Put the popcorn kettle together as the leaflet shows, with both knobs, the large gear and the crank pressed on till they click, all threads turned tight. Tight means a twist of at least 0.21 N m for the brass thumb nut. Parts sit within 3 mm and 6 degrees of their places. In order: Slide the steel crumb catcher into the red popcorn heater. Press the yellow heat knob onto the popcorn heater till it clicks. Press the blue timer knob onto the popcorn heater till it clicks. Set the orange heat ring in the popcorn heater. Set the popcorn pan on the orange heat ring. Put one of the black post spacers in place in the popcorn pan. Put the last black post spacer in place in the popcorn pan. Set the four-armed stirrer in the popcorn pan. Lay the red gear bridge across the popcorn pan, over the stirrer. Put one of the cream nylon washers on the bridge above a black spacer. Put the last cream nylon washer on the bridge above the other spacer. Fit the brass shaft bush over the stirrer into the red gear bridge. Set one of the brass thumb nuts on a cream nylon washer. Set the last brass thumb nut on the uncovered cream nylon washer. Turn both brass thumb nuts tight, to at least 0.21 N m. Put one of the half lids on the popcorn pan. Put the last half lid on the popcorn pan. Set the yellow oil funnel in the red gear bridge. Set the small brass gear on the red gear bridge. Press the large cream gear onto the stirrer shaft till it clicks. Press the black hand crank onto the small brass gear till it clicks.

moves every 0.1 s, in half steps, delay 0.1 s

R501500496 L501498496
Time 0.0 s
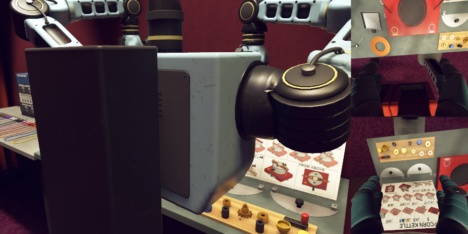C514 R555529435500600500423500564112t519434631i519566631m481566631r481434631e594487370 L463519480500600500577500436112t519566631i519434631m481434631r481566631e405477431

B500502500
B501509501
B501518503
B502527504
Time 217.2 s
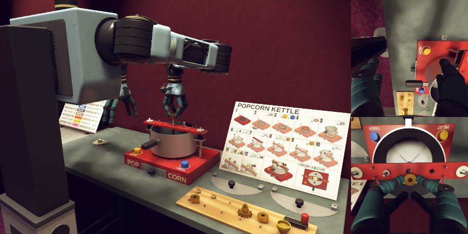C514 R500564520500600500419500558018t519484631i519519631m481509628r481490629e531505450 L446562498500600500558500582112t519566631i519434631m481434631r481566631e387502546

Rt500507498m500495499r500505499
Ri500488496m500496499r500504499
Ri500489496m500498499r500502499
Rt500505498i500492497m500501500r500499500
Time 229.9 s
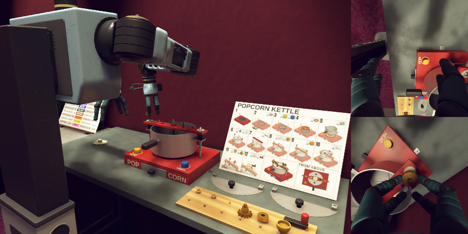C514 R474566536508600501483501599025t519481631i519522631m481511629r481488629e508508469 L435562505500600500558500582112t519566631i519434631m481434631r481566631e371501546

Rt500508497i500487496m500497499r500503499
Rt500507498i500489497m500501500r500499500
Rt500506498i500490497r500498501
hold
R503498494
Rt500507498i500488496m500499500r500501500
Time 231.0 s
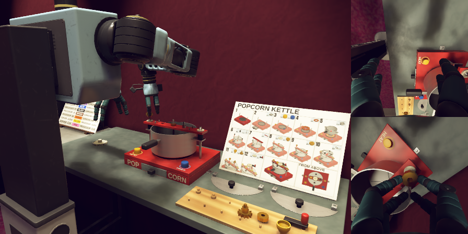C514 R475566536509600501483500599025t519481631i519522631m481509628r481490628e509508469 L435562505500600500558500582112t519566631i519434631m481434631r481566631e371501546

R501504496502500502500r500498501
R501508496t500506498i500490497m500501500
R501512496m500501500
R501512496500500500500
R501512496m500501500r500499500
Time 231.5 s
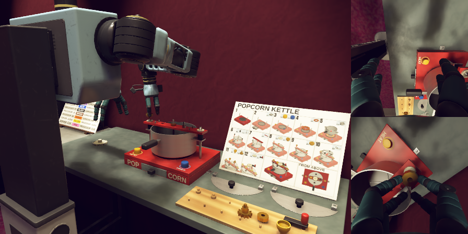C514 R475568536508600502483500599025t519481631i519522631m481510628r481488628e509509469 L435562505500600500558500582112t519566631i519434631m481434631r481566631e371501546

R501512496
hold
Rt500507498i500488496m500499499r500502499
Rt500508498i500487496m500497499r500503499
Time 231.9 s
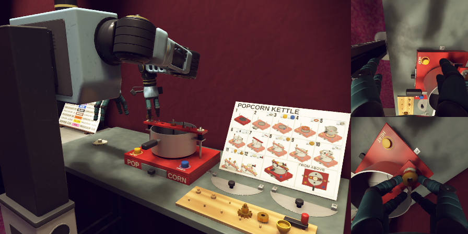C514 R475569536508600501483500599025t519481631i519522631m481510628r481488628e508510469 L435562505500600500558500582112t519566631i519434631m481434631r481566631e371501546

Ri500486496
hold
Ri500487496
R500500498t500505498i500491497m500501500r500499500
Rt500502499i500497499m500501500r500499500
Rt500499500i500501500
Rt500497500i500503500m500503500r500497500
Rt500495500i500505500m500505500r500495500
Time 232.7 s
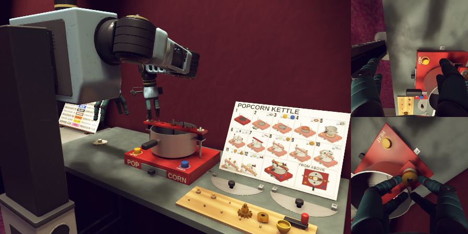C514 R475570536508600501483500599029t519478631i519524631m481509627r481488628e508510469 L435562505500600500558500582112t519566631i519434631m481434631r481566631e371501546

Rt500490500i500510500m500516503r500486502
Rt500493500i500506500m500516503r500486503
Rt500496500i500502500m500514503r500488503
Rm500509502r500492502
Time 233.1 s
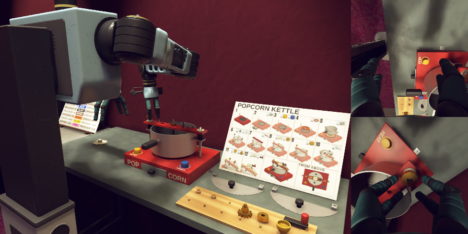C514 R475570536508600501483500599043t519471631i519530631m481525630r481475630e508510469 L435562505500600500558500582112t519566631i519434631m481434631r481566631e371501546

R501494494
R503478492
R508460487
R516452474r500499500
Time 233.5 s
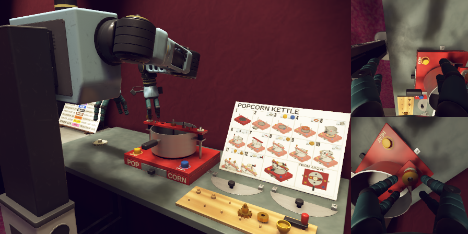C514 R475567536508600502483500599042t519471631i519529631m481528631r481472631e509509468 L435562505500600500558500582112t519566631i519434631m481434631r481566631e371501546

R530456456
R546470433
R564486409e584500433
R577496391e596500413
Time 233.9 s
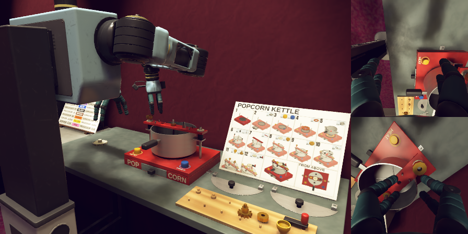C514 R482562526508600502483499599042t519471631i519529631m481528631r481471631e519508462 L435562505500600500558500582112t519566631i519434631m481434631r481566631e370501546

R585504380
R588508373
R588512371
R588518371
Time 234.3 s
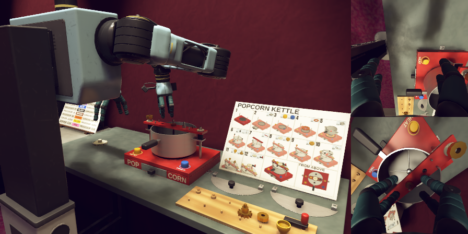C514 R496563508508600503483498599042t519471631i519529631m481528631r481471631e533508446 L435562505500600500558500582112t519566631i519434631m481434631r481566631e370501546

R586524370
R586530372
R586536374e536490358
R585542376e524486358
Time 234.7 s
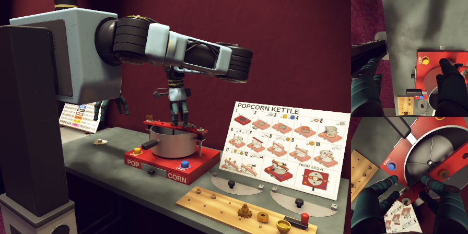C514 R507567491508600503483499599042t519471631i519529631m481528631r481471631e542508424 L435562505500600500558500582112t519566631i519434631m481434631r481566631e370501546

R585544376e514476354
R584546376
R584544376
R581544378
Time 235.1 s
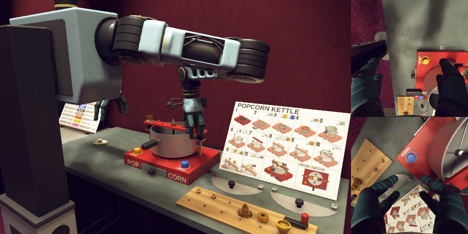C514 R521574473508600502483499599042t519471631i519529631m481528631r481471631e544505401 L435562505500600500558500582112t519566631i519434631m481434631r481566631e370501546

R583544378
R583544378
R583544378
R583544378
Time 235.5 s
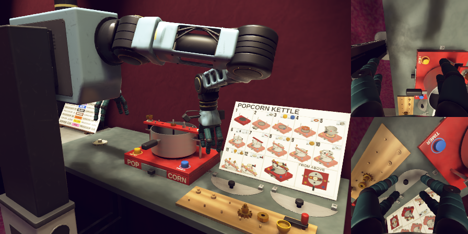C514 R534581454508600502483499599042t519471631i519529631m481528631r481471631e539499382 L435562505500600500558500582112t519566631i519434631m481434631r481566631e370501546

R583544378
R583544378
R583544378
R583544378
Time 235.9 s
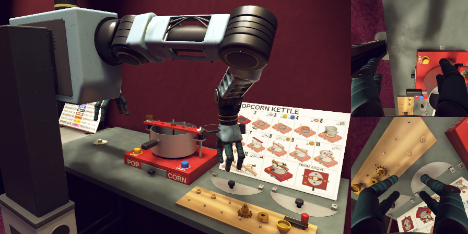C514 R549589434508600502483500598042t519471631i519529631m481528631r481471631e533493371 L435562505500600500558500582112t519566631i519434631m481434631r481566631e370501546

R583544380
R582540384e478486472
R575538391
R564530407
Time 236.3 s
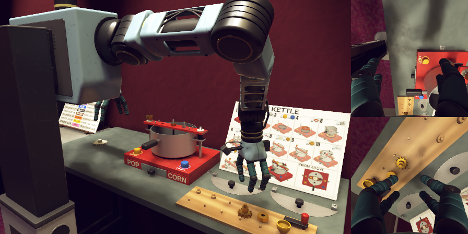C514 R560595418508600502483500598042t519471631i519529631m481528631r481471631e529490366 L435562505500600500558500582112t519566631i519434631m481434631r481566631e370501546

R549524425
R530514452
hold
R504502490
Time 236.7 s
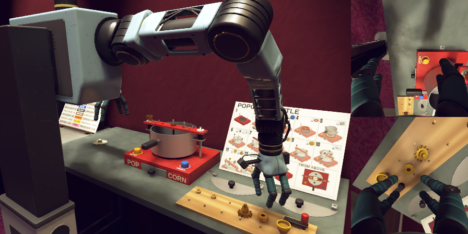C514 R567598409508600502483500598042t519471631i519529631m481528631r481471631e528490365 L435561505500600500558500582112t519566631i519434631m481434631r481566631e370501546

hold
hold
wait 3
R493498503
hold
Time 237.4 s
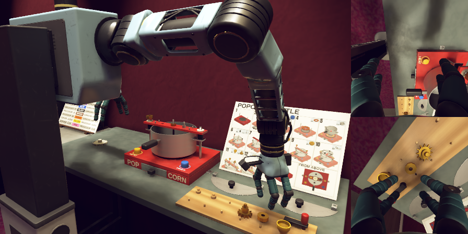C514 R567598409508600501483500599042t519471631i519529631m481528631r481471631e528490365 L435562505500600500558500582112t519566631i519434631m481434631r481566631e371501546

R493498503
hold
hold
hold
R498516500
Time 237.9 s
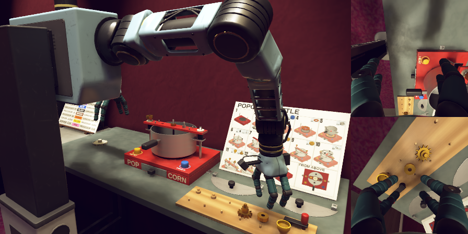C514 R566598409508600501483500599042t519471631i519529631m481528631r481471631e528490365 L435562505500600500558500582112t519566631i519434631m481434631r481566631e371501546

R498534500
R498554500
R498564502
R498560502
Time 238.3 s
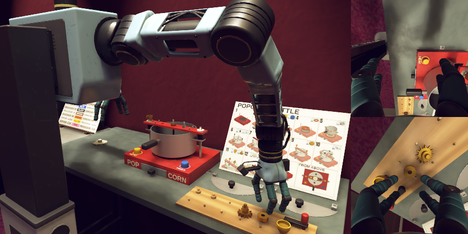C514 R567605409508600501483500599042t519471631i519529631m481528631r481471631e531493369 L435561505500600500558500582112t519566631i519434631m481434631r481566631e371501546

R496548499
R498530500
hold
hold
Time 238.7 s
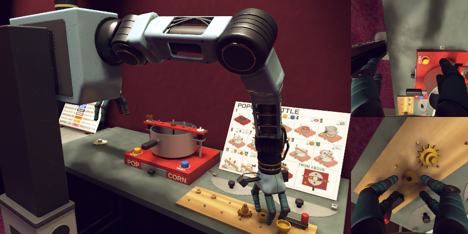C514 R567612409508600501483500599042t519471631i519529631m481528631r481471631e533496372 L435562505500600500558500582112t519566631i519434631m481434631r481566631e370501546

R496500499
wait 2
Rt500506500i500494500m500495500r500506500 Lt500494500i500507501m500506500r500494500
R498498500t500511500i500490500r500510500 Lt500488500i500513501m500512500r500488500
Ri500495500m500495500r500505500 Li500512500
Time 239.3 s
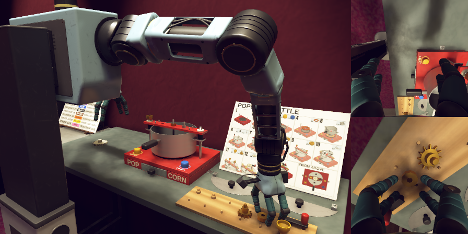C514 R566612409508600501483500598037t519473631i519527631m481527631r481473631e533496372 L435562505500600500558500582109t519562632i519437631m481436632r481563631e371501546

Rt500505500i500495500m500495500r500505500 Lt500490499i500510499m500510499r500489499
Rt500499500i500499500m500495500r500504500 Lt500490499i500510499m500510499r500489499
Rt500501500i500498500m500499500r500502500 Lt500489500i500511500m500511500r500489500
Rt500507498i500491497m500493497r500508497 Lt500488500i500512500m500512500r500488500
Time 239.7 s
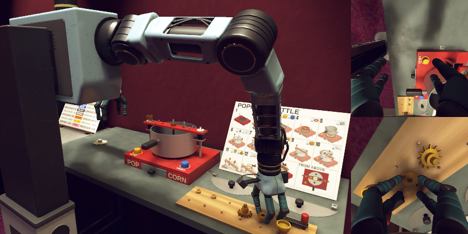C514 R566612409508600501483500599028t519479631i519523631m481521631r481480631e533496372 L435562505500600500558500582081t519548631i519451631m481450631r481549631e371501546

Rt500512496i500483494m500486495r500514494 Lt500488500i500512500m500512500r500487500
Rt500514495i500479492m500483493r500518493 Lt500488500i500512500m500512500r500488500
R498494500m500487495r500513495 L500500502500496500500t500489500i500512500m500512500r500488500
R496476499t500513496 L512498512500484498500t500495500i500505500m500510500r500495500
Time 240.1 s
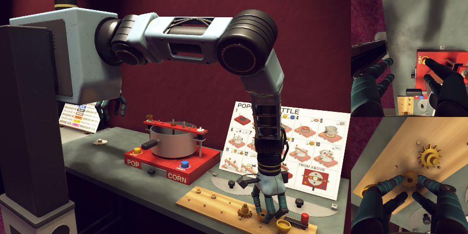C514 R567612409508600501483500599024t519481630i519521631m481507626r481495626e533496372 L435562505500600500557500582050t519532631i519466631m481465631r481534631e371501546

R495456503500498500500t500512497i500482494m500498500r500501500 L530496527500466498500t500496500i500505500m500505500r500495500
R492436511500492500500t500510497i500484495m500500501r500500501 L553494547503442496500i500502500r500498500
R488424522500482500500t500509497i500485495m500502501r500498501 L572492565503420496500t500494499i500508499m500506499r500492499
R477424543498464502500t500507498i500488497m500504502r500496502 L588492580503404494500t500499500i500501500m500501500r500499500
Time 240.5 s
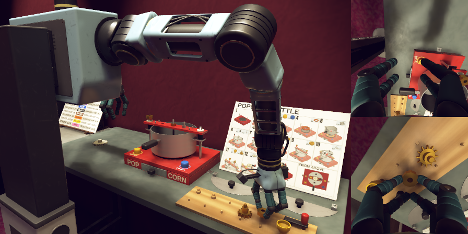C514 R566606410508600501481500598024t519481631i519522631m481508627r481494627e531492368 L440561509500600501541499591042t519528631i519470631m481470631r481530631e374501546

R465430565497444504500t500505498i500491497m500506502r500494502 L599490587503394492500i500501500m500502500r500499500e554496503
R453438589495424505500t500504499i500493498m500507502r500493502 L602490592502388490500
R444442604495410505500i500493498m500506502r500494502 L604490592502386490500
R440444616495402505500t500505499i500491498m500502501r500498501 L601490590502390490500
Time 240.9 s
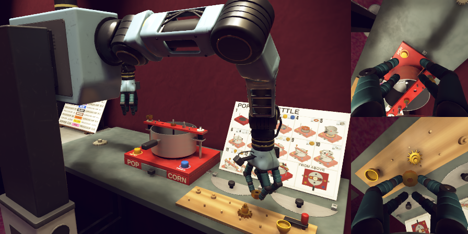C514 R561595420506600502453501588025t519481631i519522631m481514629r481488629e530491368 L455560523502600502487498599039t519527631i519472631m481472631r481528631e383501546

R438444619497398504500t500508498i500487497m500496499r500504499 L593490584502398490500
R435444621497398504500t500509497i500485496m500494498r500506498 L578490570502412490500
R436444619499398504500i500486496r500505498 L560492555502430490500
R436442619499398506500t500507498i500489497m500499500r500500499 L537494535503454492500
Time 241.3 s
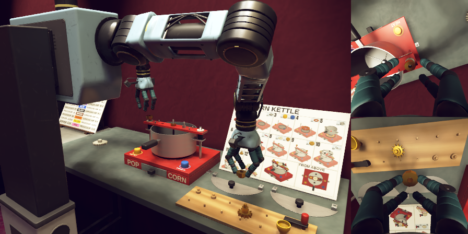C514 R552587438503600502415502552025t519481631i519522631m481512628r481490628e534494373 L470559535504600504439499579039t519528631i519472631m481472631r481528631e392502545

R436442619499398506500t500505498i500491497m500504501r500496501
R435444621501396504500t500504499i500493498m500506502r500494502
R435444621501396504500t500503499i500494498r500494502e537526591 L500498502500498498500
R435444621503396505500t500505498i500491497m500501500r500499500e534524601
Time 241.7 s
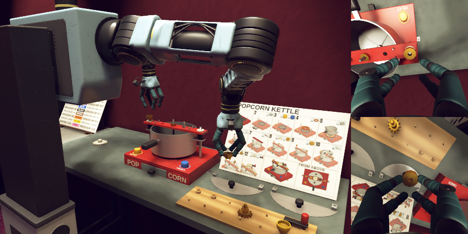C514 R541578459499600502400499493025t519481631i519522631m481515629r481486629e540500384 L473558539506600506428500569039t519528631i519472631m481472631r481528631e394502545

R438442619503398505500t500507498i500488496m500497499r500503499e530516610
R436444619505398505500t500509498i500486496m500494498r500507498e524516611
R438444619506398503500t500511497i500483494m500491497r500509497
R438446615508400503500m500494498
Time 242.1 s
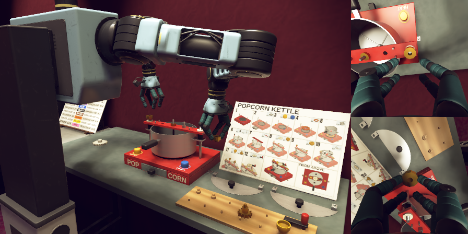C514 R533570475495600502414497448025t519481631i519522631m481512628r481490628e544502401 L474558539506600506428500569039t519528631i519472631m481472631r481528631e394502545

R439452609508406503500t500509497i500486495m500499499r500501499
R448466595508420503500t500506498i500489497m500504502r500495502
R455482578506434503500t500505499i500492498m500507502r500493503
R468504556504452501500t500504499i500493498m500507502r500493503
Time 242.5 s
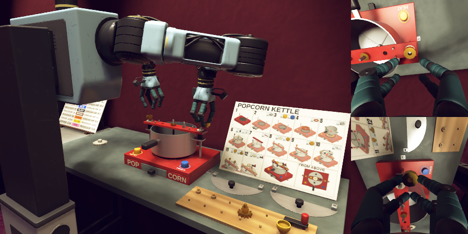C514 R524564492492600502449498414025t519481631i519522631m481510628r481491627e544504417 L473558539506600506428500569039t519528631i519472631m481472631r481528631e394502545

R478518535504468501500t500503499i500494499m500506502r500494502
R487520518i500495499m500505501
Rt500505498i500493498m500501500r500499500
Rt500506498i500490497m500497499r500503499
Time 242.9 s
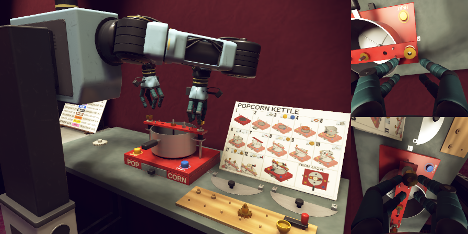C514 R521566498491600502465499406026t519480631i519522632m481517630r481485630e543505422 L473558539506600506428500569039t519528631i519472631m481472631r481528631e394502545

Rt500508498i500486496m500493498r500506498 L498500500
R498500498t500509497i500484495m500492497r500508497
hold
Ri500486495m500498499r500502499
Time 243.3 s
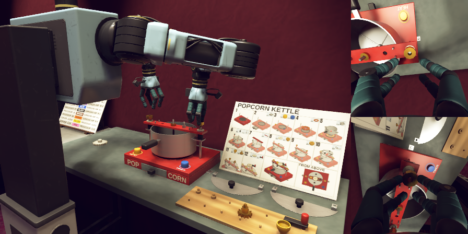C514 R521566498491600503465499406024t519481631i519522631m481510627r481492627e543505422 L473558539506600506428500569039t519528631i519472631m481472631r481528631e394502545

Rt500507498i500488496m500502501r500498501
Rt500506499i500490497m500504502r500496502
R498498498t500505499i500491497m500505502r500495502 L496498499
Rt500505499
Rt500504499i500493498m500504501r500496501
